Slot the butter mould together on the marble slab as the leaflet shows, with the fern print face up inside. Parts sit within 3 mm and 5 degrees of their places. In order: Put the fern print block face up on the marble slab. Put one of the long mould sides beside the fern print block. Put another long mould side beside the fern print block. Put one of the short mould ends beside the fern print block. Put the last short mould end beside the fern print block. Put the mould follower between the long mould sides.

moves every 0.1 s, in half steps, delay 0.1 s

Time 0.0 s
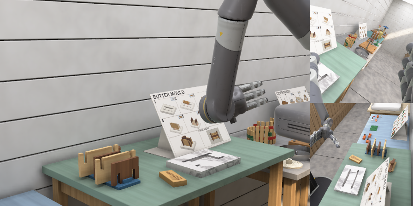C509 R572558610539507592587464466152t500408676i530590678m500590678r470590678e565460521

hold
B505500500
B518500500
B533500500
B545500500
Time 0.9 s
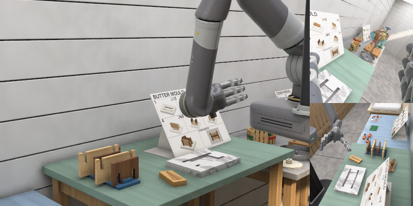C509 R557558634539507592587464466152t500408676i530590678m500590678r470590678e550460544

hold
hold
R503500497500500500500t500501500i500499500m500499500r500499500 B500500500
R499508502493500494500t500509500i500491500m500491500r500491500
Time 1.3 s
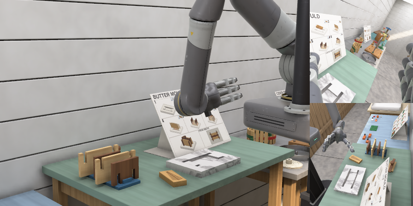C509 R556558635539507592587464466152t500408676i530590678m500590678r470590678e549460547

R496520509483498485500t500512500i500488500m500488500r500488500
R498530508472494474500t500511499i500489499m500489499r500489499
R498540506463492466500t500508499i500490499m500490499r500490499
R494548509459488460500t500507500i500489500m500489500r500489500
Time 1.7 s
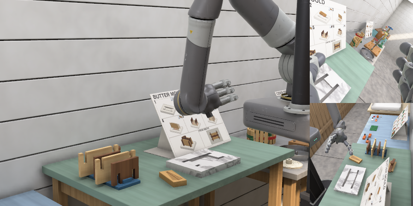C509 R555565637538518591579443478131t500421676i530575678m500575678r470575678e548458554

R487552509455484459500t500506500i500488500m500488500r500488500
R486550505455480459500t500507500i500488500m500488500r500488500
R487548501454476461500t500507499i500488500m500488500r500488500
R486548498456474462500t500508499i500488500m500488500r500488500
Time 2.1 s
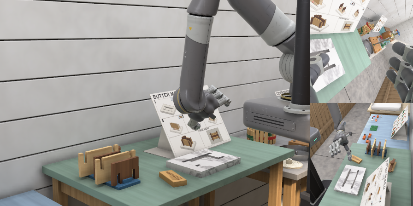C509 R552576638533537587558419512109t500429676i530561678m500561678r470561678e549455566

R482546497456472462500t500509499i500490500m500490500r500490500
R479544494458468464500t500510500i500495500m500495500r500495500
R479542493459464467500t500510500i500497500m500497500r500497500
R480540491461462467500t500511500i500498500m500498500r500498500
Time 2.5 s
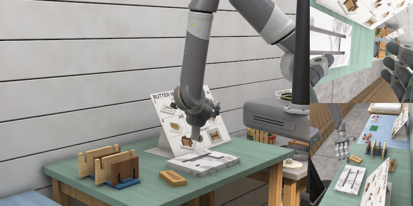C509 R548586637528552581531416544092t500437676i530552678m500552678r470552678e550453574

R476540490461460467500t500502500i500497500m500497500r500497500
R474538487463458468500t500511500i500492500m500492500r500492500
R475534485466454471500t500504500i500499500m500499500r500499500
R473532483468452473500t500511500i500497500m500497500r500497500
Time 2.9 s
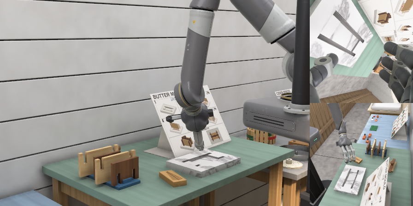C509 R542596634518569570487431572076t500447676i530547678m500547678r470547678e553452585

R474530481467452475500t500499500i500504500m500504500r500504500
R473528478469450475500t500499500i500503500m500503500r500503500
R473526476471446478500
R474524475472444480500
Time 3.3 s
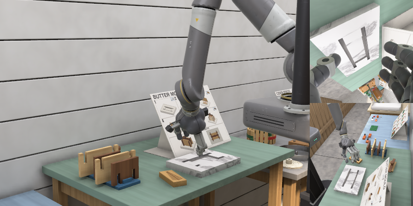C509 R535602629508582557447455572078t500448676i530550678m500550678r470550678e556451592

R474520475475444483500
R472516474477444486500
R470514472479442486500
R471512470480440489500
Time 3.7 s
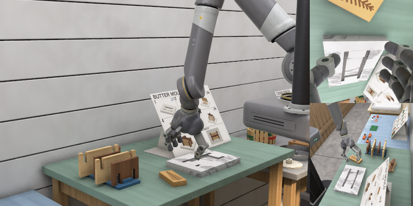C509 R528607622497590543416474548079t500448676i530550678m500550678r470550678e560450598

R473510470482438491500
R473506468483438494500
R473504468485438496500e520496528
R474502466486440498500e520498528
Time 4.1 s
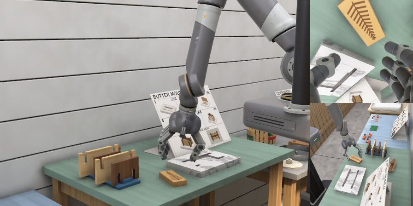C509 R522608615485595527402483506079t500448676i530550678m500550678r470550678e563449603

R475500469487440501500
R478496472491446502500
R481494477493456502500
R486496482495468503500
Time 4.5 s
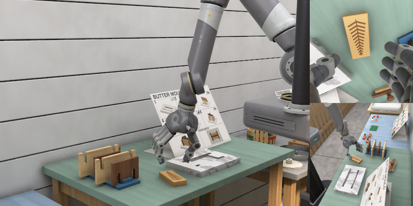C509 R517608608477596512407482468079t500448676i530550678m500550678r470550678e566448606

R492496490497480503500
R497498495498490501500
hold
hold
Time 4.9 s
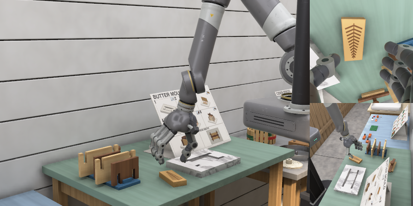C509 R515608606475596509411480459079t500448676i530550678m500550678r470550678e567448607

hold
hold
R500500500
R497502497498500501500
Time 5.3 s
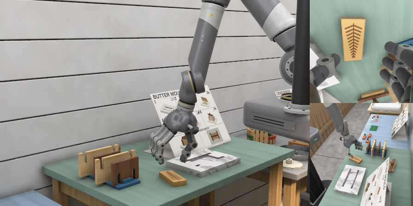C509 R515608607475596509411480459079t500448676i530550678m500550678r470550678e567448607

R493506496e492504500
R489508495496500501500e483504487
R486510490494500498500e480506482
R488514489492498498500e476508479
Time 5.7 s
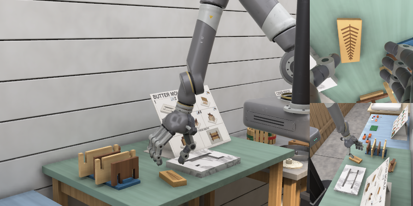C509 R513609605474597505411479460079t500448676i530550678m500550678r470550678e564450606

R490514491492498498500e474508475
R492514492491498494500
R494514492492498492500
R500514494494498490500e474510466
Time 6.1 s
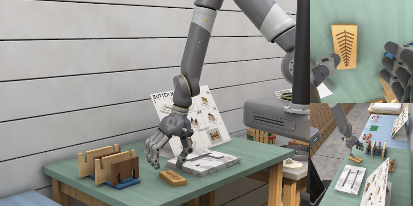C509 R511613603478598499411479460079t500448676i530550678m500550678r470550678e558451599

R504512499497498489500e476510465
R509510504497498487500e475510460
R511506507500500485500e476508459
R512504509502500484500e480508460
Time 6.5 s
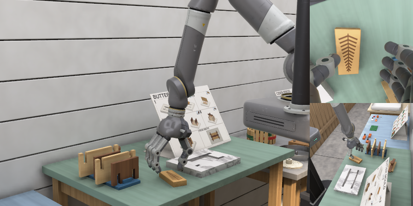C509 R513615603488599496410487459079t500448676i530550678m500550678r470550678e553453591

R511500513504500485500
R511498513504500486500
R509496513504500491500
R508498510504500493500e492504483
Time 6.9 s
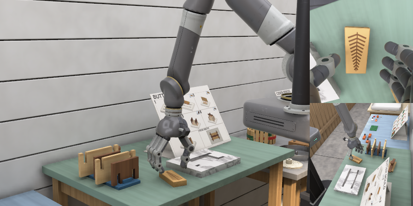C509 R515615606497600498409496459079t500448676i530550678m500550678r470550678e550455585

R504498507502500494500e494502490
R503500503501500496500e498502493
Re499500496
R500500500
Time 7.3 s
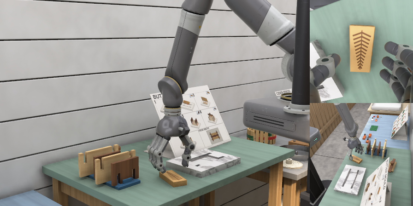C509 R517614607500600500409500459079t500448676i530550678m500550678r470550678e549455582

hold
Rt500501500i500499500m500499500r500499500
R500504500
R502514501t500509499i500495500m500495500r500495500
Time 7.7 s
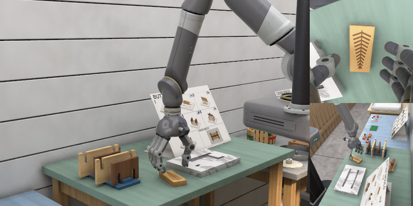C509 R516615607500600500409500459079t500448676i530550678m500550678r470550678e549455582

R502526501t500504500i500496500m500496500r500496500
R500538500t500508500i500495500m500495500r500495500
R500538500t500517498i500490499m500490499r500490499
R500530500t500499500i500499500m500499500r500499500
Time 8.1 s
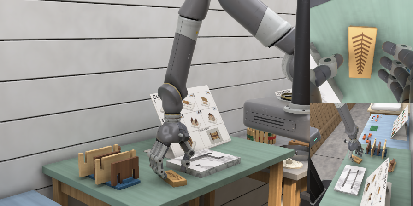C509 R517621607500600500409500459067t500455676i530545678m500545678r470545678e545459585

R500516500i500502500m500502500r500502500
R500506500t500490501
hold
Rt500498500
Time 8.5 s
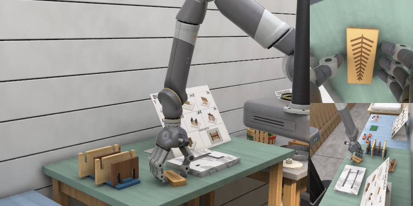C509 R516624607500600500409500459069t500452676i530545678m500545678r470545678e543462587

Rt500501500i500499500m500499500r500499500
Rt500510500i500491500m500491500r500491500
Rt500512500i500488500m500488500r500488500
Rt500512500i500488500m500488500r500488500
Rt500504499i500498500m500498500r500498500
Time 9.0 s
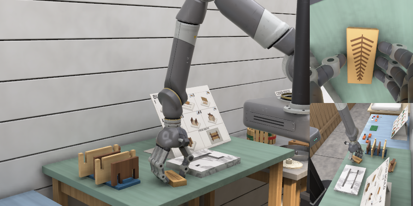C509 R516624607500600500409500459050t500462676i530535678m500535678r470535678e543462587

Rt500514497i500494499m500494499r500494499
Rt500526492i500488497m500488497r500489497
Rt500530490i500485496m500485496r500485496
Rt500529490i500483496m500483496r500483496
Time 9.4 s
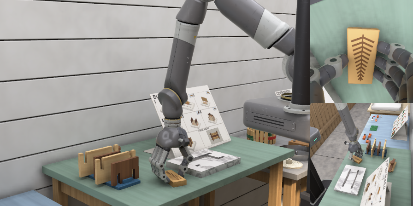C509 R516624607500600500409500459047t500465675i530535678m500535678r470535678e543462587

Rt500527491
Rt500526491i500484496m500484496r500484496
Rt500525492
R500488500t500529490i500483496m500483496r500483496
R502470501500502500500t500530490i500482496m500482496r500482496
R508452508501510502500t500530489
R516438519503520503500
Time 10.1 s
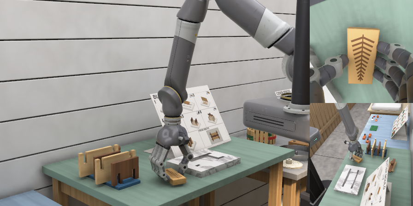C509 R517620607500600500408500460046t500465675i530535678m500535678r470535678e547458585

R525438531504532507500
R535448546507542512500
R545462559507550514500
R550472563504552516500
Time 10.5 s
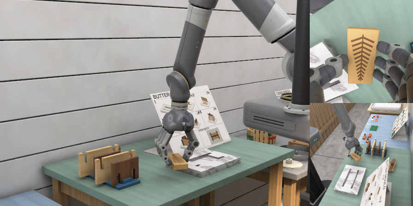C509 R523608616493600505401494486046t500465675i530535678m500534678r470534678e558448586

R553482567501554511500
R554490572498556506500
R551498573496554499500
R551504573491554494500e479516509
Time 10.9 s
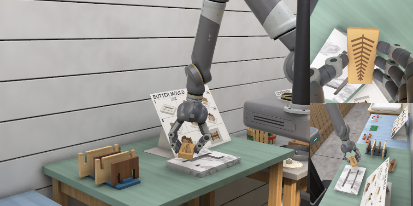C509 R533605629489599509403487522046t500465675i530535678m500534678r470534678e565445593

R548510568490552489500
R543514563491550485500
R541522558493542488500
R538530553496532493500
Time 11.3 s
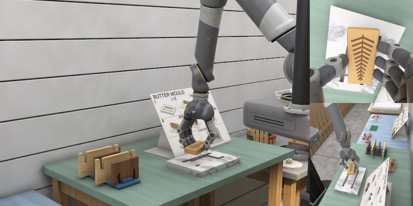C509 R545607645500600504422497562046t500465675i530535678m500534678r470534678e556452597

R529534541499520496500
R515532521
R505520505502502499500
R502508499
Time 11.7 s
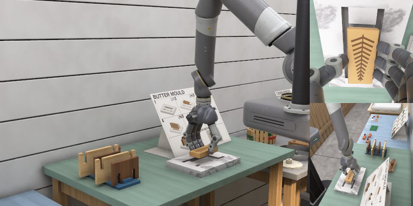C509 R550614652503600503430500572046t500465675i530535678m500534678r470534678e553458604

R500500500
hold
hold
R501502498
R502506499501500502500
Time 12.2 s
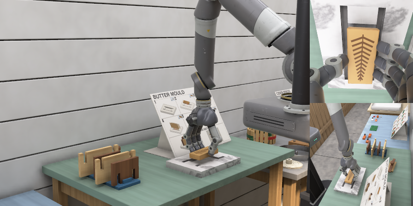C509 R550615652504600503431500572046t500465675i530535678m500534678r470534678e552458604

R502510499
R502510499501498502500
R500508500
R500508500
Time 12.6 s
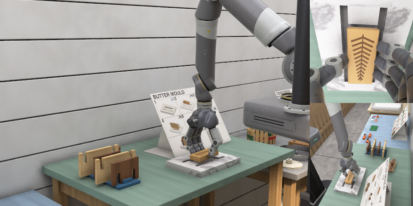C509 R551617652502600504430498572046t500465675i530535678m500534678r470534678e554459607

R500508500
R498506499
R497504497498500501500
R497504495497500503500
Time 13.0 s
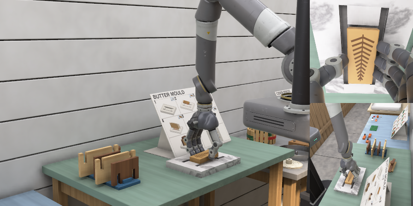C509 R550618652502600504430498571046t500465675i530535678m500534678r470534678e553460608

R499504498497500503500
R502504501497500503500
R501502502497500503500
R501500502497500503500
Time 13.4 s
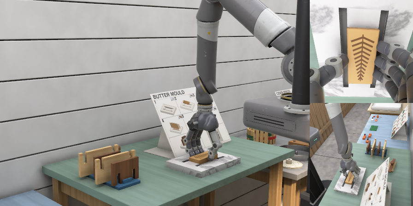C509 R550619652500600502430498571046t500465675i530535678m500534678r470534678e555460611

R501500502
hold
hold
Rt500527491i500483496m500484496r500484496
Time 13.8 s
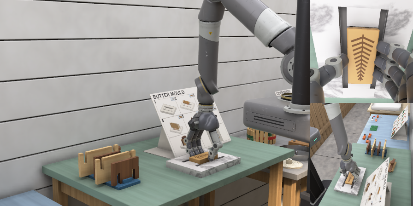C509 R550620652498600501430498571046t500465675i530535678m500534678r470534678e556460613

Rt500512497i500492498m500492498r500493498
Rt500499500i500501500m500501500r500501500
Rt500498500i500502500m500502500r500502500
Rt500498500i500503500m500503500r500503500
Rt500498500i500502500m500502500
hold
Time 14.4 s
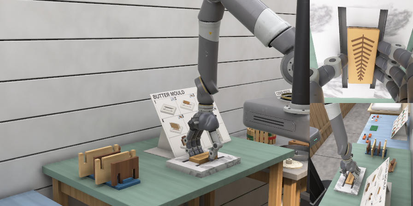C509 R550620652498600501430498571051t500463675i530538678m500538678r470538678e556460613

R502488499t500497500
R501472498
R487456493
R471446484
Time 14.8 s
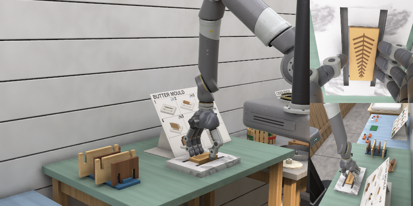C509 R550615652498600501430498571054t500461675i530538678m500538678r470538678e558456608

R447444472505500505500e506466431
R426446458509500515500t500501501i500498500m500498500r500498500e521460437
R416452449510500523500t500509501i500490500m500490500r500490500e537458454
R411460446513500528500t500511501i500488500m500488500r500488500e549460478
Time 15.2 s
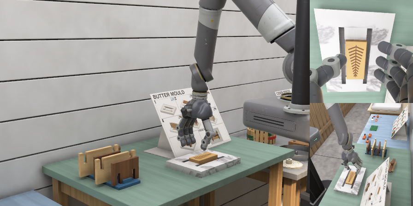C509 R537603645490599505431489571053t500461676i530537678m500537678r470537678e562447595

R409466445514500526500t500512500i500488500m500488500r500488500
R406470447513500522500t500505499i500497500m500498500r500498500
R417476454507500514500t500502500i500499500m500499500r500499500
R435482464t500505498i500497499m500497499r500498499
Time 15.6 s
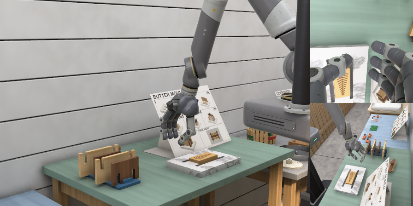C509 R516596633473595515434471570032t500471676i530526678m500527678r470527678e567443590

R444486471t500515496i500491498m500491498r500491498e480504458
R447488472t500503500i500497500m500496500r500496500e481506462
R447488474497500497500t500507498i500496499m500496499r500496499e471514451
R442490468494500490500t500496502i500502501m500502501r500501501e462520447
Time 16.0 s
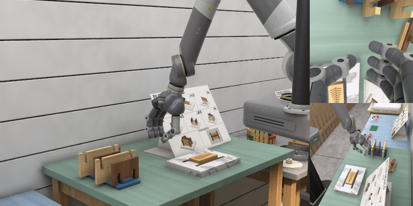C509 R504593627473595515435471570019t500479674i530521677m500521677r470521677e561445580

R438490467493500486500t500496502e463526453
R431492465492500483500e455534457
R416492457488500476500e438552459
R403496450487500472500
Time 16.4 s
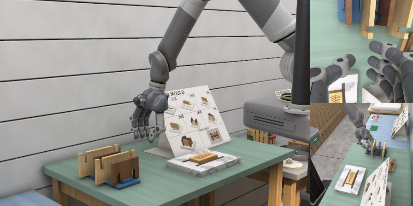C509 R492592620482598510432480571023t500476676i530522678m500522678r470522678e555450572

R400506449488500476500
R415516455491500485500
R440526468496500493500
R464538478
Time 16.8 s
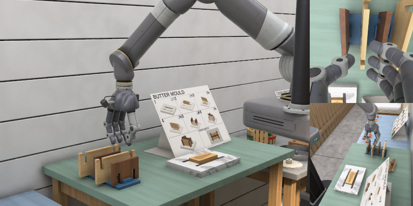C509 R470593609500600501430499572024t500475676i530522678m500523678r470522678e537468567

R482550489
R494552498
R501542502
R502526501
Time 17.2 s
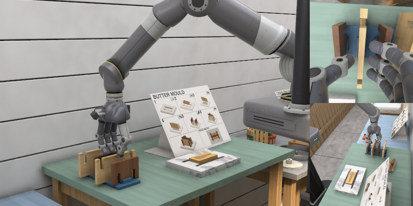C509 R466603607501600501430500572024t500475676i530522678m500523678r470522678e534473567

hold
R500502500
hold
hold
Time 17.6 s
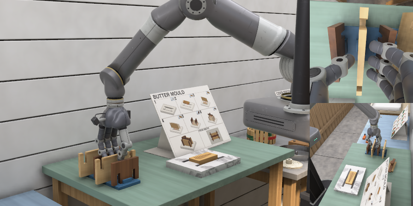C509 R466606607500600501430500572024t500475676i530522678m500523678r470522678e533475568

Rt500505500i500495500m500495500r500495500
hold
Rt500505500i500495500m500495500r500495500
Rt500505500i500495500m500495500r500495500
Rt500505500i500495500m500495500r500495500
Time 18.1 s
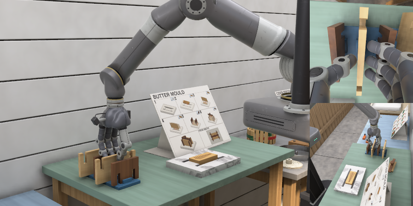C509 R466606607500600501430500572014t500480676i530518678m500518678r470517678e533475568

Rt500505500i500495500m500495500r500495500
Rt500501500i500495500m500495500r500498500
Rt500506498i500498499m500498499r500498499
Rt500517492i500492496m500493496r500492496
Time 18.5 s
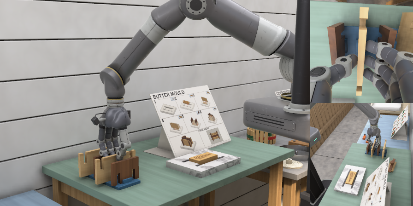C509 R466606607500600501430500572009t500482677i530514679m500514679r470514679e533475568

Rt500528485i500487494m500487494r500486494
Rt500530483i500485493m500485493r500484493
Ri500484493m500484493
hold
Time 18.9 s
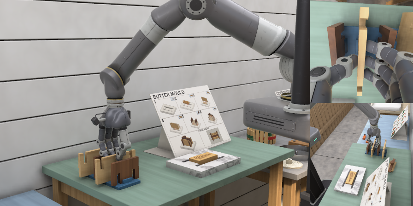C509 R466607607500600501430500572006t500484675i530514678m500514678r470514678e533475568

Rt500528485
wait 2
R500480500
R502462501
R511452505
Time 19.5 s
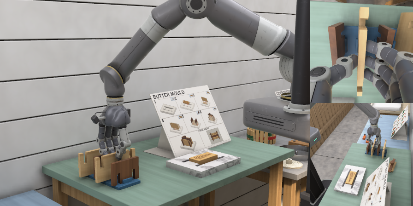C509 R466603607500600501430499572005t500485675i530513678m500514677r470514678e534473567

R525450515499500502500e526462496
R548448531502500507500
R573452546507500514500
R593460555511500521500
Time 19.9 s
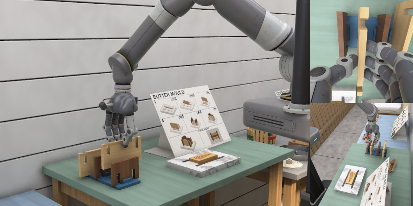C509 R476592613494600503431493572005t500485675i530513678m500514677r470514678e544460568

R600470559514500526500
R600478559514500526500
R598484561512500524500e585440555
R595488562511500515500e574456557
